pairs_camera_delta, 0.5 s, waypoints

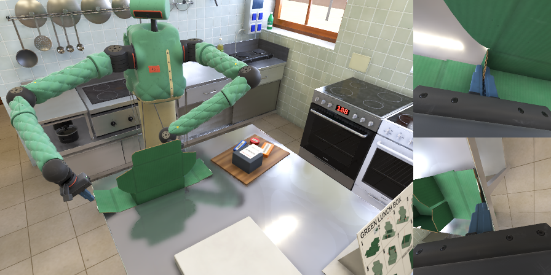R -498 260 1145, 34 65 68, -81 57 -15, 0. L -121 186 1290, 34 93 -13, -88 26 -40, 2. Base. Camera 938, 1 -82 -57

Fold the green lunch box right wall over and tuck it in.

R: position x=-11 y=+54 z=+16 rotation rx=+0.5 ry=+0.9 rz=-1.2 grip=+1 | L: position x=+0 y=+6 z=+3 rotation rx=+0.6 ry=-0.1 rz=+0.4 grip=-2 | base forward=+0 left=+0 turn_left=+0.0
